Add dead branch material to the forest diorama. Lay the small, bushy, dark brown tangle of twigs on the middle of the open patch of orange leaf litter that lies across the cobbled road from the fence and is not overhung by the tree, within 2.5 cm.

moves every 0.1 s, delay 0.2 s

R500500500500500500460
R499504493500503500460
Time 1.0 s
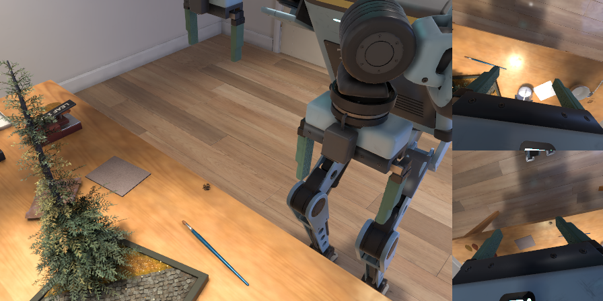C537 R492587448499600500572500431110e463546517 L536595352499600500573501431110e613552346

R499511483500507500460
R498519472500510500460
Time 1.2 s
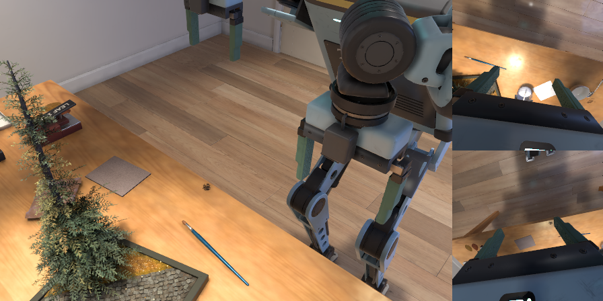C537 R492587448499600500572500430096e463546517 L536595352499600500573501431110e613552346

R497525465500511500460
R497530461500513500468
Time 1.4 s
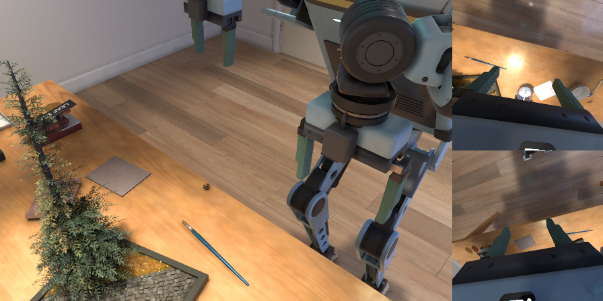C537 R491589445499600500569500427074e463546514 L536595352499600500573501431110e613552346

R497533460500514500500e502507464
R497535461499515500500e503510465
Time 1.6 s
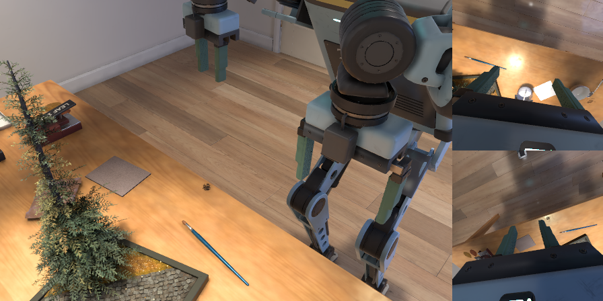C537 R490596435500600500560500420038e462548507 L536595352499600500573501431110e613552346

R498537463499516500500e503514467
R498541467499515500500e504517468
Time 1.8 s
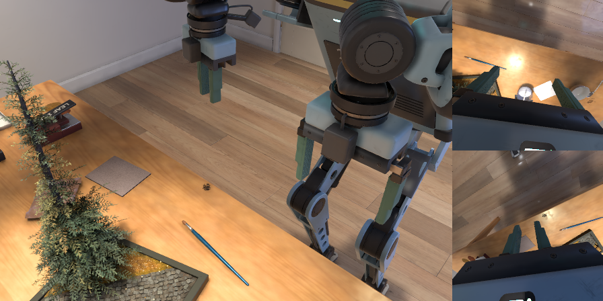C537 R489604426500600501551501414028e462549499 L536595352499600500573501431110e613552346

R498544471500515500500e504519472
R498543477500515500500e504518477
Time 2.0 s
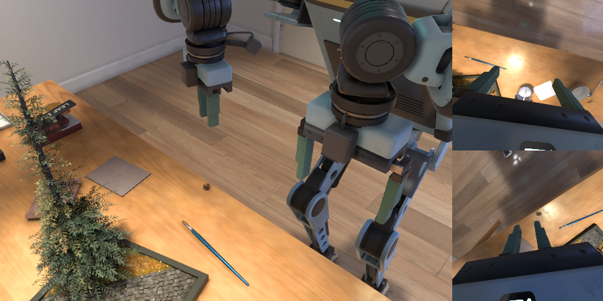C537 R489612418500600500540501408028e463552491 L536595352499600500573501431110e613552346

R499542483499514500500
R499534491499512500500
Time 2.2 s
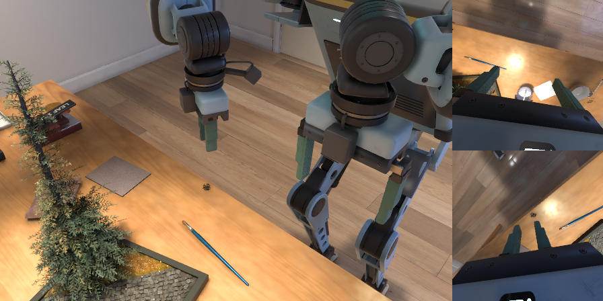C537 R488622412500600501530501404028e464556485 L536595352499600500573501431110e613552346

R499524496499510500500
R500513498499507500500
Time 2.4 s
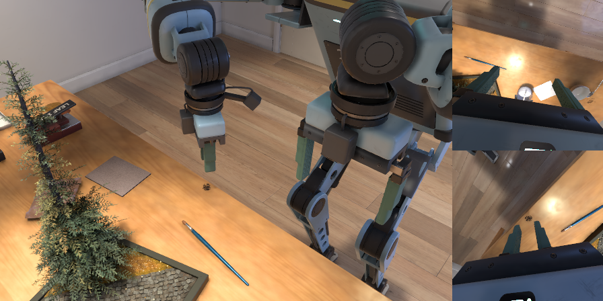C537 R488631409500600501520501402028e465561481 L536595352499600500573501431110e613552346

R501506500
R500501500
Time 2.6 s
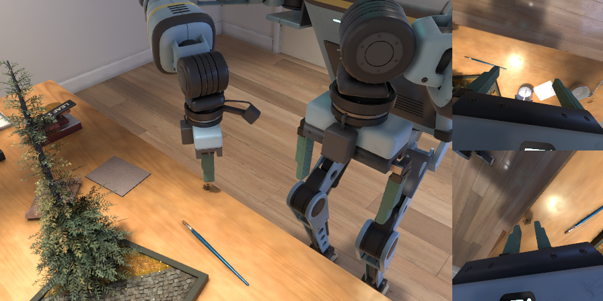C537 R488635409500600500513500401028e465564480 L536595352499600500573501431110e613552346

hold
hold
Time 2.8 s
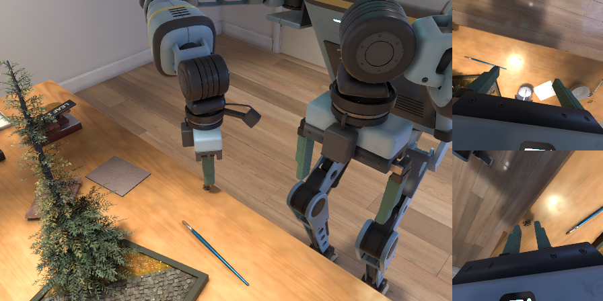C537 R488636409500600500511500401028e465564479 L536595352499600500573501431110e613552346

R499504501
R498510501
R498514501
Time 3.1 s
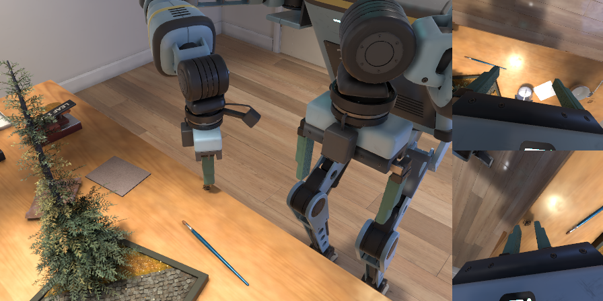C537 R488636409500600500511500401028e465564479 L536595352499600500573501431110e613552346

R499515501
R499513501
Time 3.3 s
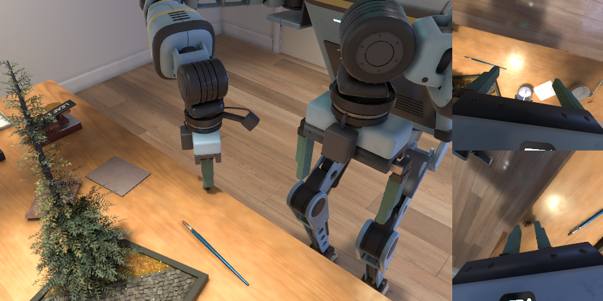C537 R487638409500600500511500401028e465565480 L536595352499600500573501431110e613552346

R500510500
R500506500
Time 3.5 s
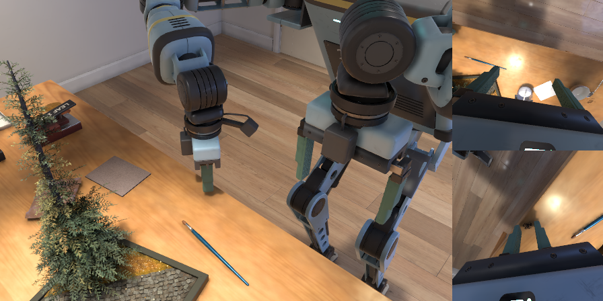C537 R487642409500600500512500401028e465567479 L536595352499600500573501431110e613552346

hold
R500502500
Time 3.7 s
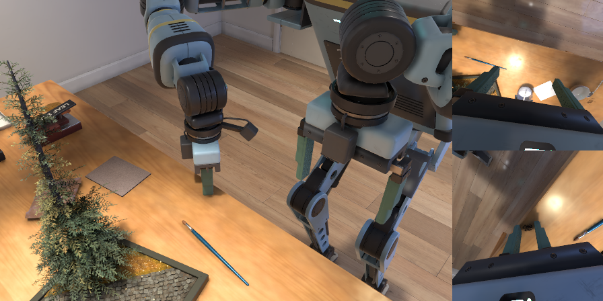C537 R487643409500600500511500401028e465569479 L536595352499600500573501431110e613552346

hold
R500502500500500500497
R500502500500500500496
hold
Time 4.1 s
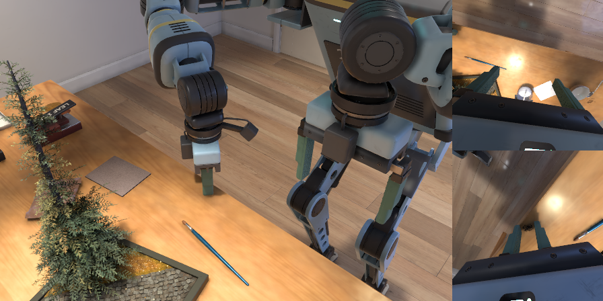C537 R487643409500600500511500401028e465569479 L536595352499600500573501431110e613552346

R500502500500500500497
hold
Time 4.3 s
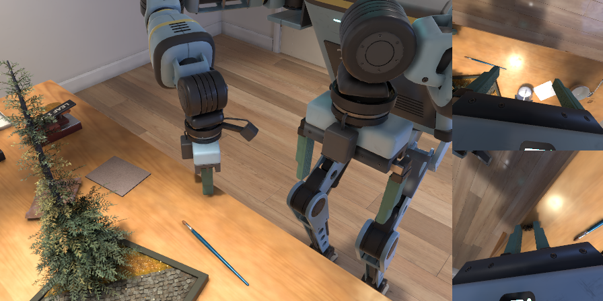C537 R487643409500600500511500401024e465569479 L536595352499600500573501431110e613552346

R500502500500500499497
hold
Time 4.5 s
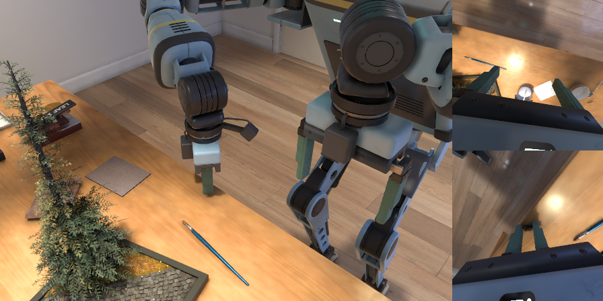C537 R487643409499600500511500401022e465569479 L536595352499600500573501431110e613552346

R500502500500500500497
hold
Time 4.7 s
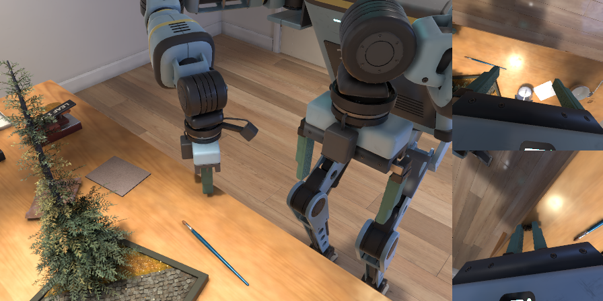C537 R487643409500600500511500401019e465569479 L536595352499600500573501431110e613552346

R500502499500500500497
hold
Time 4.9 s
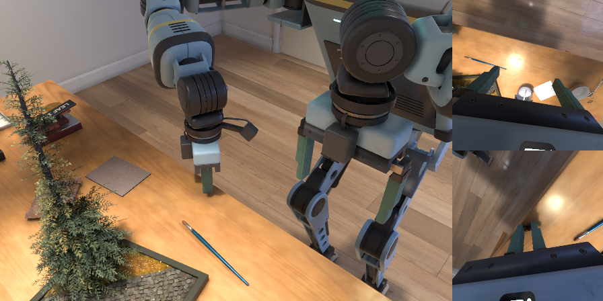C537 R487643409500600500511500401016e465569479 L536595352499600500573501431110e613552346

hold
R500502500500500500496
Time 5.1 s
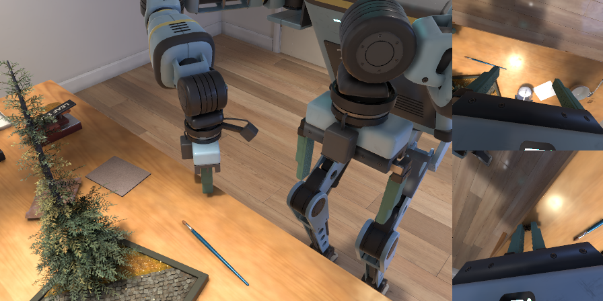C537 R487643409500600500511500401015e465569479 L536595352499600500573501431110e613552346

R500502500500500500509
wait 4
R499492498500499500500
R498482493500498502500
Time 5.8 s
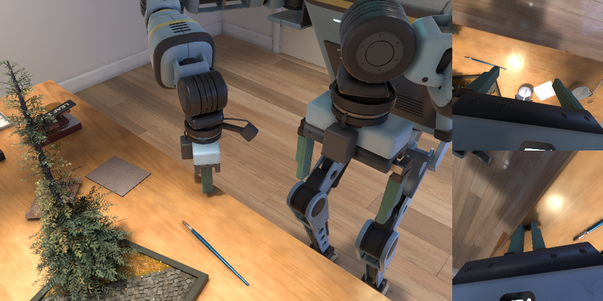C537 R487643409500600500511500401015e465569479 L536595352499600500573501431110e613552346

R495474482499495505500e508482486
R492473471500492507500
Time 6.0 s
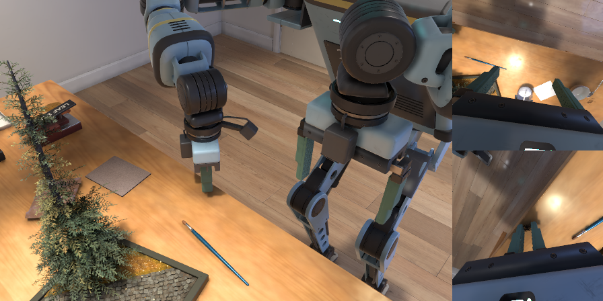C537 R486641408499600500512500401015e465568479 L536595352499600500573501431110e613552346

R489475461500491509500
R488480456499490511500
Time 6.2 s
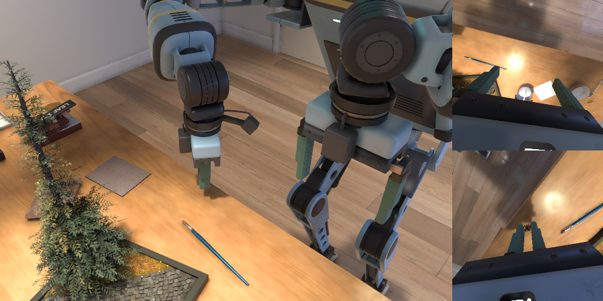C537 R485635403495600499517500401015e466565476 L536595352499600500573501431110e613552346

R487485453499489512500
R486489451499488512500
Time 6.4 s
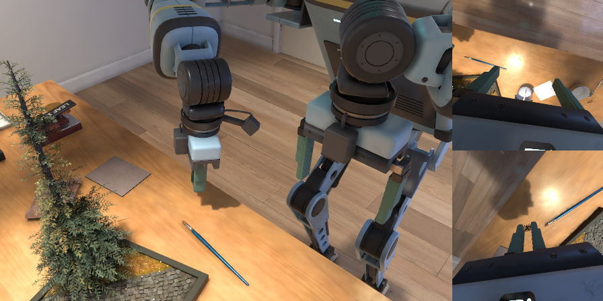C537 R482630394488599499524502403015e470562470 L536595352499600500573501431110e613552346

R485495450499488512500
R485500451498489512500
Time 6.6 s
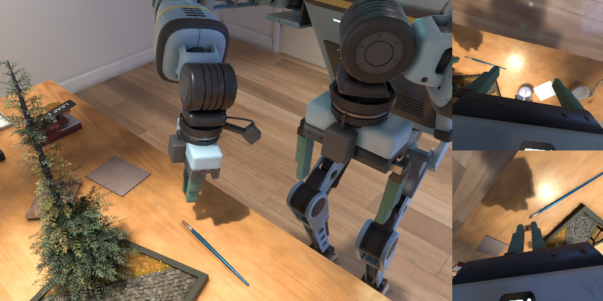C537 R479627384479598498532504405015e476561461 L536595352499600500573501431110e613552346

R485505455498489511500
R486508462499490510500
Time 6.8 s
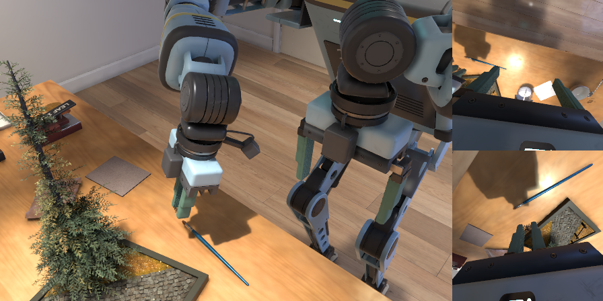C537 R476626373471596495539507408015e483562453 L536595352499600500573501431110e613552346

R488511474499492508500
R491511486499494506500
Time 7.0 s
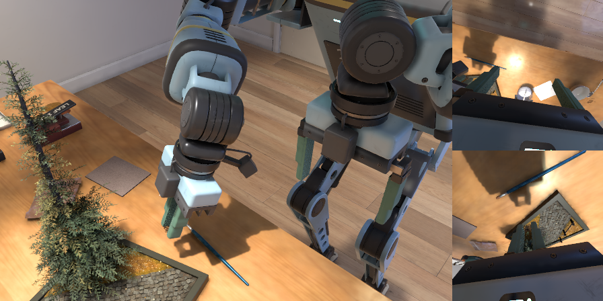C537 R473627364465593492546510412015e490565446 L536595352499600500573501431110e613552346

R495507494
hold
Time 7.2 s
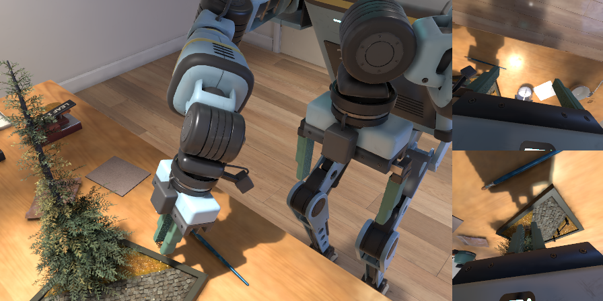C537 R470629359460591490550513414015e497568441 L536595352499600500573501431110e612552346

hold
hold
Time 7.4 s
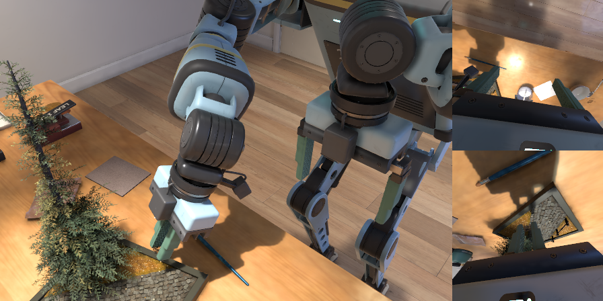C537 R470630358459591489551513415015e498570440 L536595352499600500573501431110e613552346

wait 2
R497506501
R495513501
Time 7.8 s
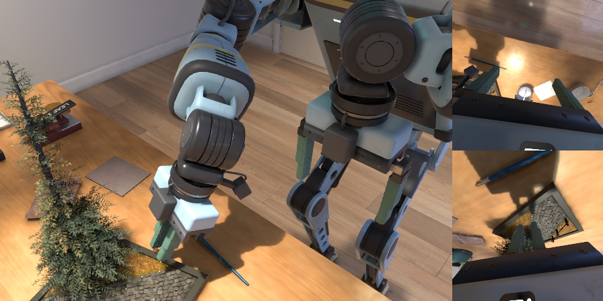C537 R470630358459591489551513415015e498570440 L536595352499600500573501431110e613552346

R494515501
R494513499499499500500
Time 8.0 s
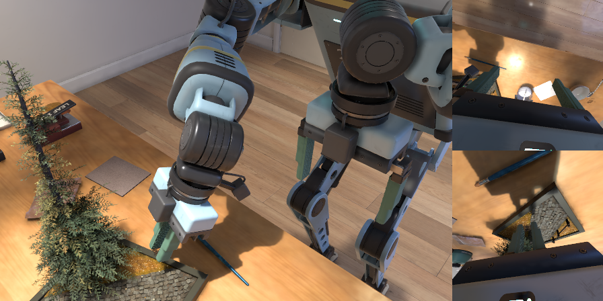C537 R469632359459591489551513415015e498571440 L536595352499600500573501431110e613552346

R495511499
R497508499
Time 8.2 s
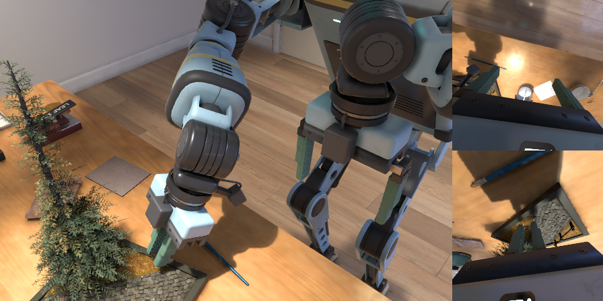C537 R468635359459591489551513415015e498573440 L536595352499600500573501431110e613552346

R499504500
R500502500
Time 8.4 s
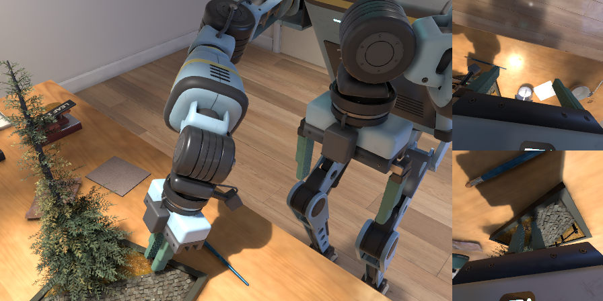C537 R466637358459591488552512415015e498574440 L536595352499600500573501431110e613552346

hold
hold
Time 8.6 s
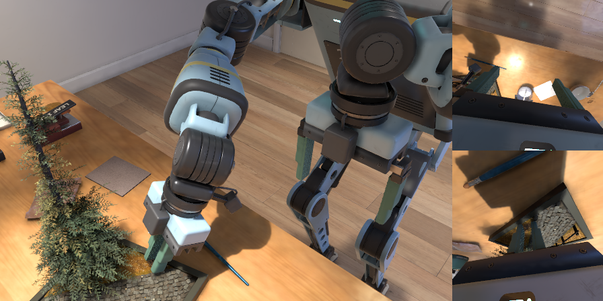C537 R466638358459591488552512415015e498575440 L536595352499600500573501431110e613552346

R500500500500500500510
hold
